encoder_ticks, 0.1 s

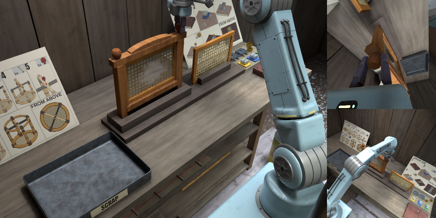R joints 21 33 15 65 -39 100 -111, 624 -125 308, 0 1 -100, -96 28 0, 29. Torso joints 470. Base. Camera -98 618 779, 58 -52 -63, -67 -74 0
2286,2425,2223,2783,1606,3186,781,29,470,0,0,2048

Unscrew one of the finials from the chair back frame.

2320,2433,2277,2777,1572,3197,505,0,470,0,0,2048
